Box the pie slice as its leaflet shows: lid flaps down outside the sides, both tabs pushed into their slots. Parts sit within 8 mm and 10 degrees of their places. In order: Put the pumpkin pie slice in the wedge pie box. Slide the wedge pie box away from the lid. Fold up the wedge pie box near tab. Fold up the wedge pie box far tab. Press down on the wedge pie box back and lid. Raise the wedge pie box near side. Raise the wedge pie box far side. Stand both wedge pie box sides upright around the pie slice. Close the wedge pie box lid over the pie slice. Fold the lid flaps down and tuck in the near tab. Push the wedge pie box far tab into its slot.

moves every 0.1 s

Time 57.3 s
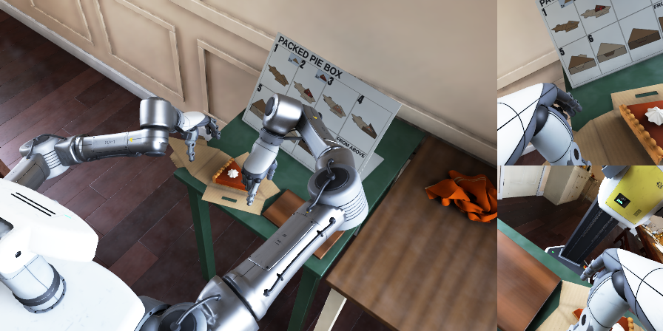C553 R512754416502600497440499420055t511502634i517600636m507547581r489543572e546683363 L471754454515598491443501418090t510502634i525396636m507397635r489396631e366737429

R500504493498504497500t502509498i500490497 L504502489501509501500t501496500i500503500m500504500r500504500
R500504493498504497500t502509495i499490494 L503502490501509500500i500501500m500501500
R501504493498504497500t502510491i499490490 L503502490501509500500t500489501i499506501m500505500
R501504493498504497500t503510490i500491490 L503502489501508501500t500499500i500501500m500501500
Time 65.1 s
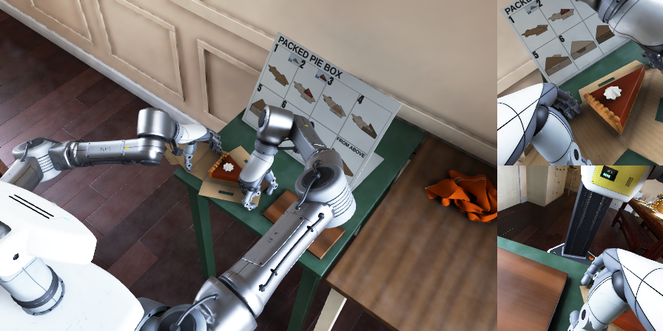C553 R514765415520596483426504433029t515520622i517583623m507547581r489543571e542688368 L470762449511599492426503433082t510499634i525400635m506400635r489399631e361739428

R500498501 Lt500499500
R500496502i499498500
R500495502i499497500
R500495502 Lm500495501
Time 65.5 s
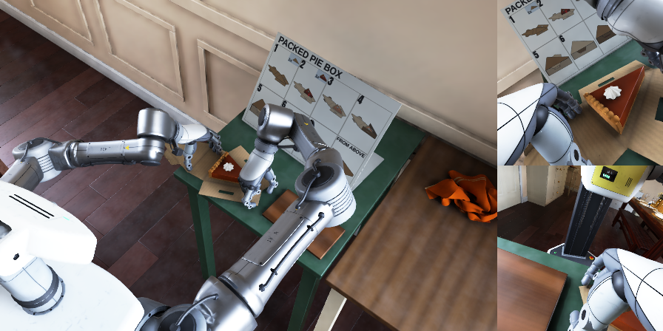C553 R514764415521596484426504433029t515520622i516584624m507547581r489543571e541687368 L470762449511599492426503433083t510499634i525400635m506400635r489399631e361739428

R500494502i500496500
R500493504
R501492505i500495499 Lt500499500
R501492505 Lm501495500
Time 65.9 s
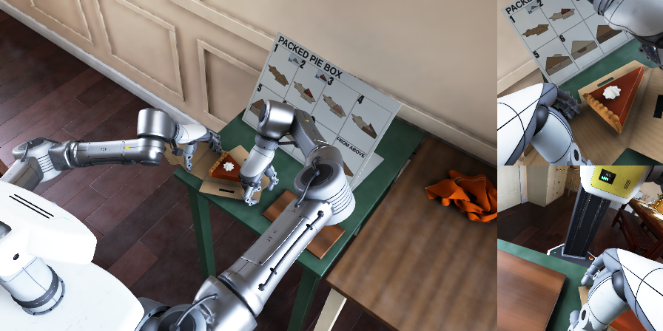C553 R514761416521596484426504433028t515520622i516582624m507547581r489543571e541686369 L470762449511599493426503432082t511498634i525400635m505399635r489399631e361739428

Ri500495498
R500498501i500500499
Ri500502500 Lt500499500
Lm501496501
Ri500502501
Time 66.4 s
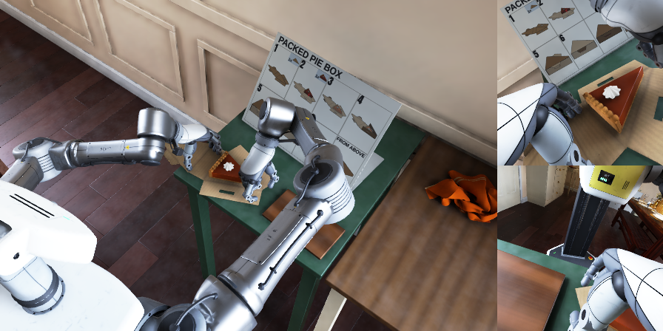C553 R514760417521596484426504433027t515520622i517581623m507547581r489543571e541686369 L470762449510599492426502432083t511498634i525400635m506399635r489399631e362739428

R500502500500499500500
R501504498500498500500
R500506494500498500500
R498506491 Lm502497501
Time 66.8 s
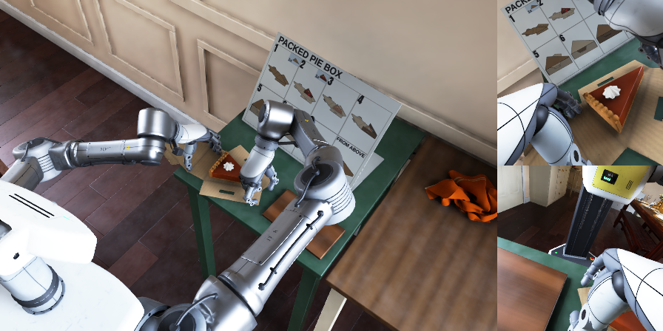C553 R514762416521596484428504431028t515520622i517582624m507547581r489543571e541686369 L470762449511599492426503432083t511498633i525400635m506399635r489399631e362739428

R498507492
R499507496
R500507499
R500506501 Lt500500501m501498502
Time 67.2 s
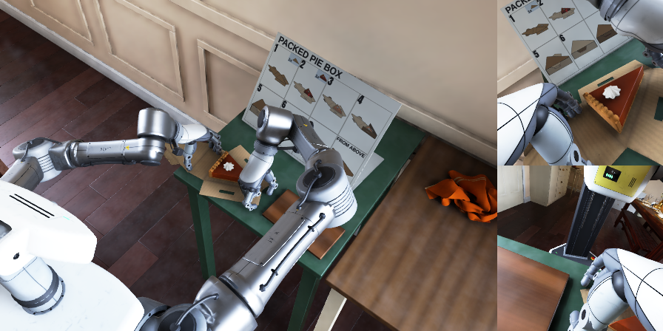C553 R514765414521596484428504431028t515520622i517582623m507547581r489543571e542688368 L470762449510599492426502432083t511499633i525400635m507398635r489399631e362739428

R501503503
R502502505
R501502505i499500500 Lm500498501
R501501504
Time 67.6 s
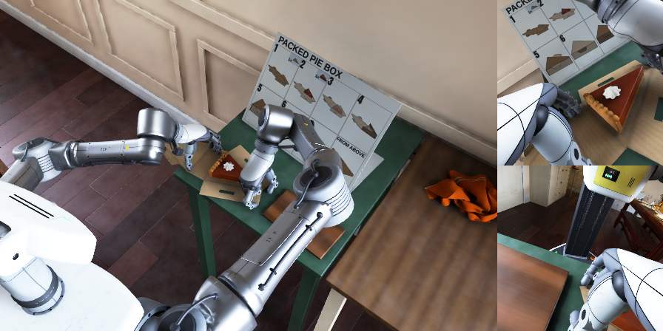C553 R514765416521597484428504431028t515520622i517582623m507547581r489543571e541689369 L470762449511599493426503432083t511498634i525400635m507399636r489399631e362739428

R501500502
R500499502
R500498502i499498500 Lt500500499m500498500
R499497501i499497500
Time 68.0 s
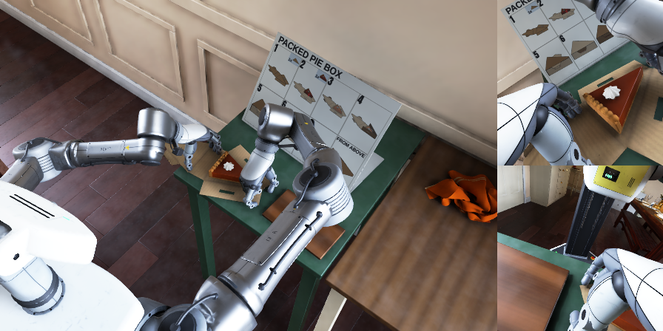C553 R515765416521596484428504431029t515520622i516584624m507547581r489543571e540689369 L470762449511599492426503432083t511499634i525400635m506399635r489399631e362739428

R499495501
R499494502 Lm501499501
R500494503i500497499 Lm501499501
R500493504i500496499
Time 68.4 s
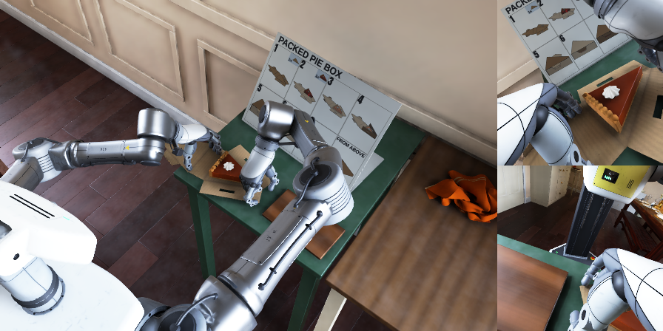C553 R515763417521596484428504431029t515520622i516583624m507547581r489543571e540687369 L470762449511599493426503432083t511499633i525400635m506398635r489399631e361739428

R500492505
R500492506 Lt500500501m501500501
hold
Ri499496499
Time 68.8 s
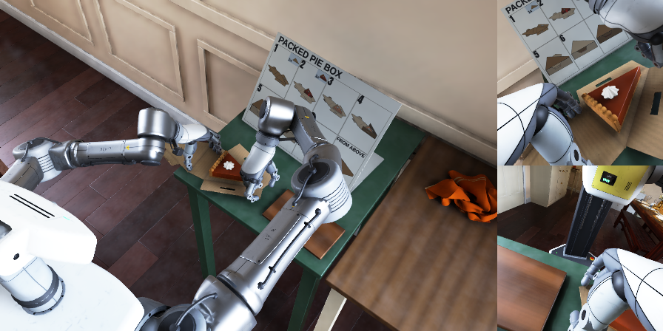C553 R515761418521596484428504431028t515520622i517582624m507547581r489543571e540687370 L470762449511599492426503432083t511499634i525400635m506398635r489399631e362739428

R499499501
hold
Lm501501501
R500501502500499500500
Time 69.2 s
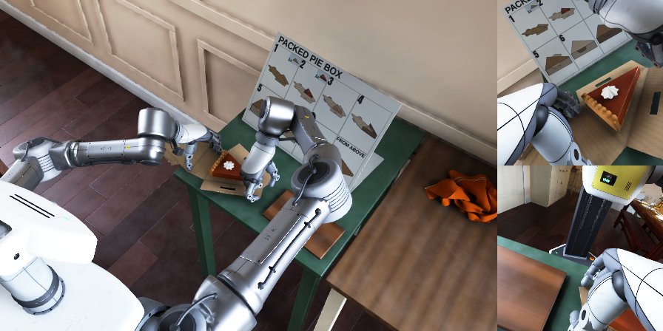C553 R515761418521596484428504431027t515520622i516581623m507547581r489543571e539686370 L470762449510599492426502432083t511499634i525400635m506398635r489399631e362739428

R501504501500497500500i499498499
R500506497e499500500
R499506493
R499506493 Lm501502501
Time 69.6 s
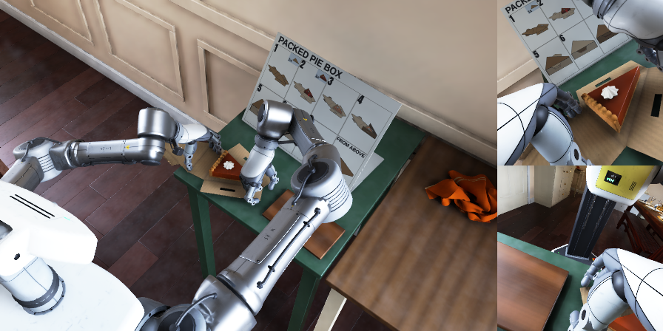C553 R515763417522596485430504429027t515520622i517579623m507547581r489543571e540686370 L470762449511599492426503432083t510499634i525400635m507398635r489399631e362739428

R499508496i499500500 Lm501502501
R499505499i500502501
R499501503 Lt500500499
R499499504
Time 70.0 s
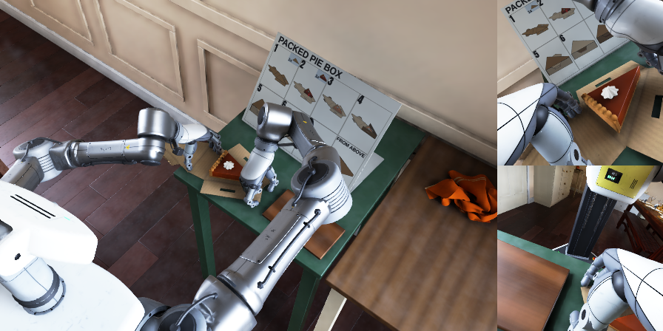C553 R515765417521596485430504429028t515520622i517581624m507547581r489543571e540688370 L470762449511599492426503432084t510499634i525400635m507398635r489399631e362739428

R500499504
R500495503501500501500 Lt500499500
R499492503502500503500 Lm501503500
R499489504503500505500i499499499 Lm501503501
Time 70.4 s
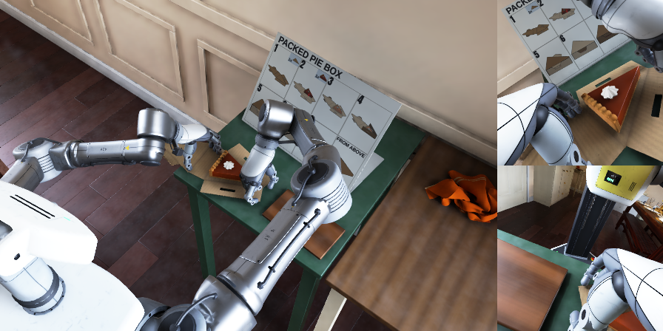C553 R514763418519597486430503429028t515520622i517582624m507547581r489543571e539687370 L470762449511599493426503432084t511499633i525400635m507398635r489399631e362740428

R500486506504500506500 Lt500499501
R501486509504500506500
R501487511504500506500
R502490513504501506500
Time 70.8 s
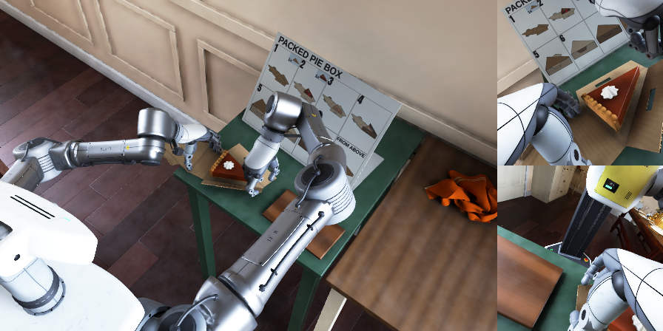C553 R515757422510599492430501429028t515520622i517583623m507547581r489543571e541686368 L470762449511599492426503432083t510499634i525400635m507399635r489399631e362739428

R503492515504501506500i499498500 Lt500499500
R503496515503500506500 Lm500503500
R503499516504500506500i499497500 Lt500499500
R503503516504500506500i499497501 Lm500504500
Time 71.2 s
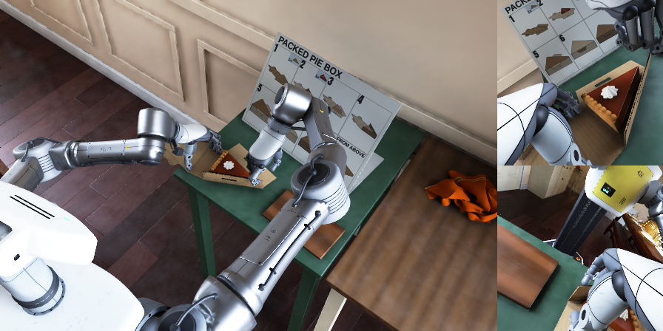C553 R516755429500600497430498429028t515520622i517581623m507547581r489543571e539688370 L470762449510599492426502433083t510499634i525400635m507399635r489399631e362739428

R505505513504500505500
R515504500504500505500 Lm500504501
R524502489504499505500
R520501489500494500500 Lt500498500
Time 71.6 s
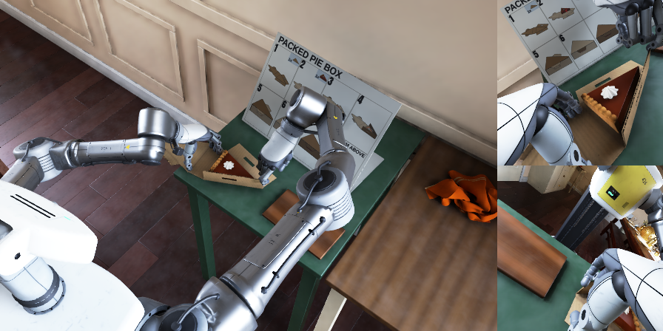C553 R523757428493600501431496427027t515520622i517580624m507547581r489543571e542691368 L471762449510599492426502433084t510499634i525400635m507399635r489399631e362739428

R508501497496488495500i499500500
R501500503494485491500i500501500
R500501503494484490500 Lt500497501
R501501502494484490500
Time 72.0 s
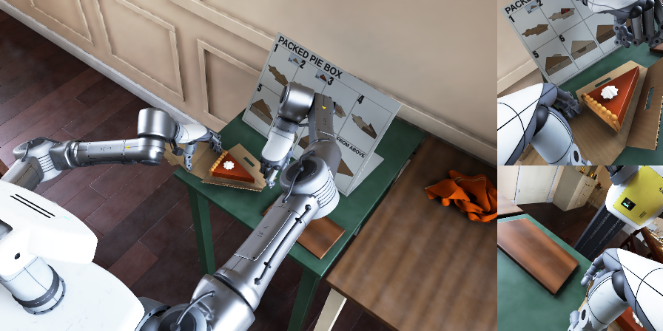C553 R525757429505600493448497415028t515520622i516581624m507547581r489543571e534690374 L470762449511599492426503433084t510499634i525400635m507399635r489399631e362739428

R501501501494484491500 Lm500504501
R500501502494485491500
R499503503495486491500
R497509504496489493500
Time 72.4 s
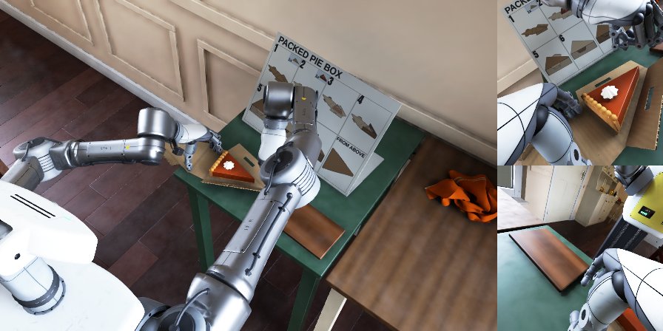C553 R526758429517598489465495407028t515520622i517581624m507547581r489543571e524691380 L470762449510599492426502433083t510499634i525400635m507399635r489399631e362739428

R495514504497492495500 Lm500505501
R495511503 Lt500497500
hold
hold
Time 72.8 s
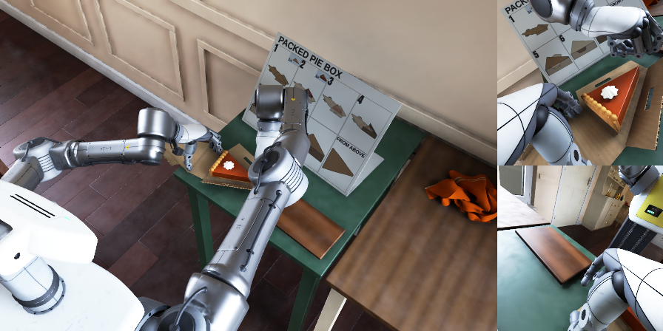C553 R524762431522597487471494404028t515520622i517581624m507547581r489543571e519694383 L470762449511599492426503433083t510499634i525400635m507399635r489399631e362739428

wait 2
Lm500505502
R500500498
hold
Lm500505501
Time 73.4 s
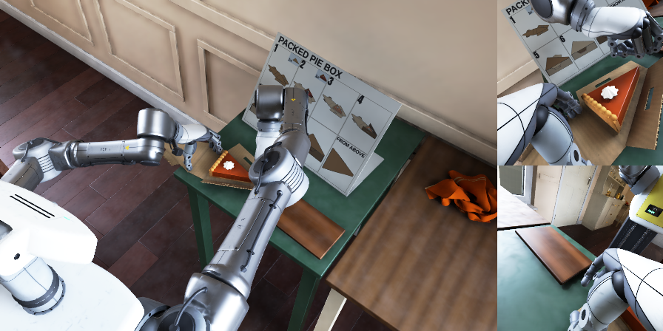C553 R525762431522597487471494404028t515520622i517581624m507547581r489543571e519694383 L470762449511599493426503433083t510499634i525400635m507399636r489399631e361740428

hold
Lt501496501
hold
R499503498 Lm500505500
R497507498
R497509498
R498508498
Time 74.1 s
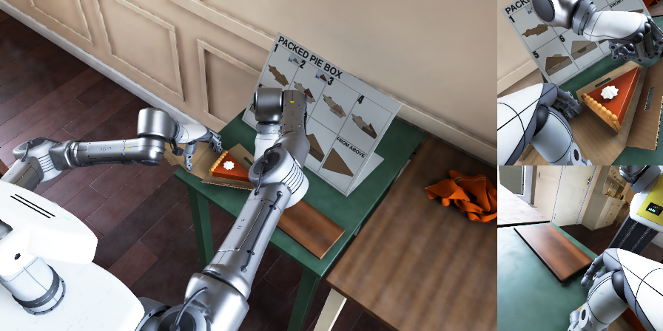C553 R524765430522597487471494404028t515520622i517581624m507547581r489543571e519695383 L471762449511599492426503433083t510499634i525400635m507399635r489399631e362739428

R498505497
R496502495 Lm500506500
R495502495t500500501
R496502496 Lt501496500
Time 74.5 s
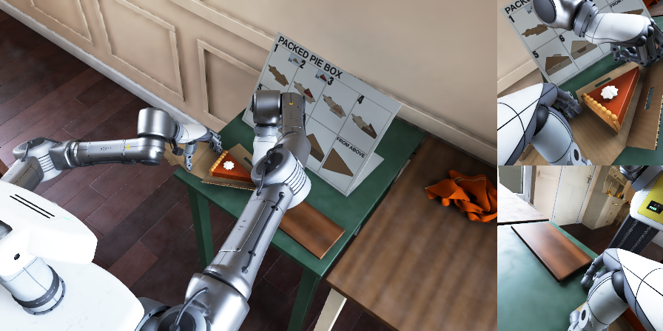C553 R523765430522597488471495404028t515520621i517581624m507547581r489543571e520695382 L470762449511599492426503433083t510499634i525400635m507399635r489399631e362739428

R497501497
R498499497t500500501
R499498498 Lt501495501
R499498498
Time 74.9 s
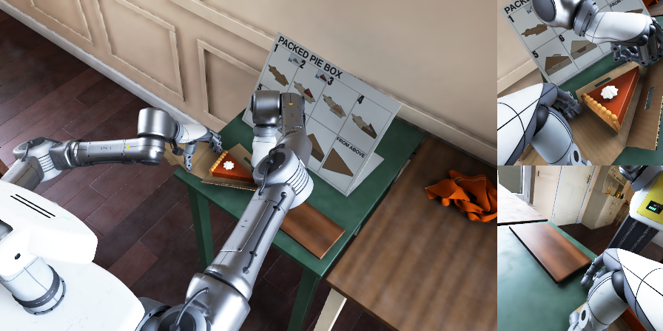C553 R522765429522597488471494404029t514519622i517581624m507547581r489543571e521694382 L471762449510599492426502433083t510499633i525400635m507400635r489399631e362739428

R498497498 Lm500504501
R498495498
R497494498t500502500 Lm499504502
R496493497 Lm499503502
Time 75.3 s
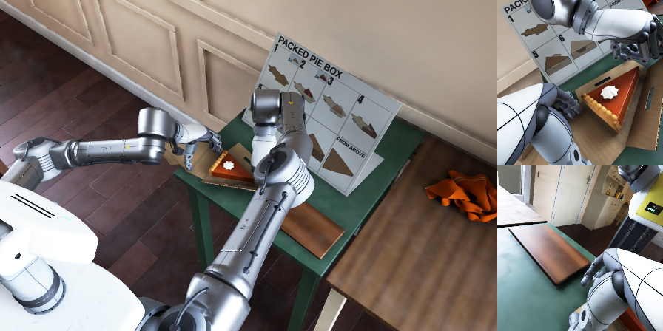C553 R522764428522597487471494405030t514518623i517581624m507547581r489543571e522693382 L470762449510599492426502433083t510499634i525400635m507400635r489399631e362739428

R496492497t501503500
R495492496
R495493497t501504499e499492500 Lt501494501m499502501
R497496498500499500500e498496501
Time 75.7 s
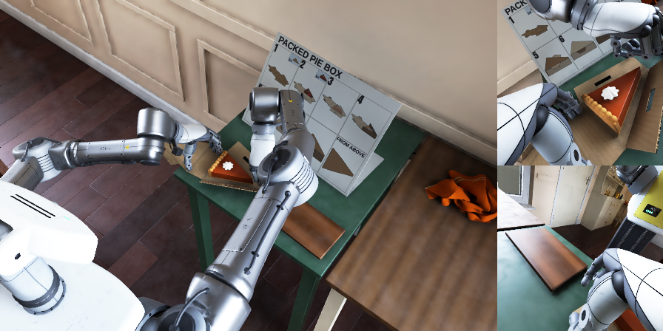C553 R521761427522597487471494405029t514518623i517581624m507547581r489543571e523689381 L470762449511599493426503433083t510500634i525400635m507401636r489399631e361739428

Re496500502 Lm499501501
Lt501494500
Rt501503499 Lm498500500
hold
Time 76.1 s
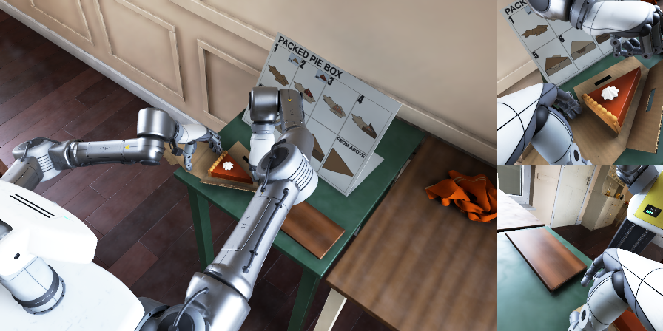C553 R520760427522597488471494404028t515519622i517581624m507547581r489543571e523688381 L470762449511599492426503433083t510499634i525400635m507401635r489399631e361739428

R498501499500500500500 Lt501493501
R499503498500502500500 Lt501493501m498500501
R501506500 Lm498499501
R505507503
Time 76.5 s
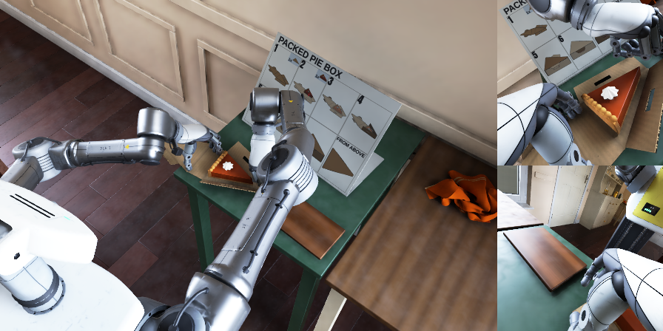C553 R521762427522597487469494405029t515519622i517581624m507547581r489543571e523690381 L470762449510599492425503434083t510499634i525400635m507400635r489399631e361739428

R505507504
R504506503
R500504500t500499500
R498502498t500498501 Lm498499502
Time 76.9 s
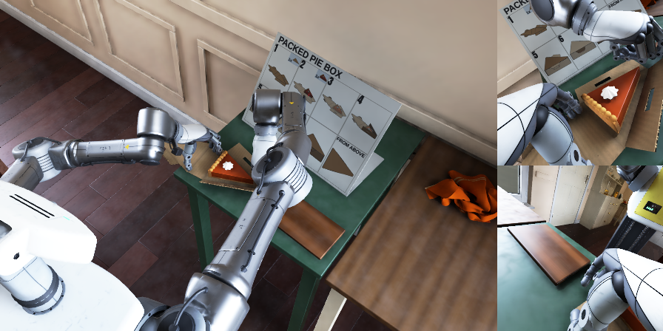C553 R522764429522597487469494405026t515522622i517581624m507547581r489543571e521693382 L470762449510599492425503434082t511499634i525400635m507400635r489399631e361739428

R497500497
R496500497
R496498498501500501500t500499500 Lm498498501
R496494499502500503500
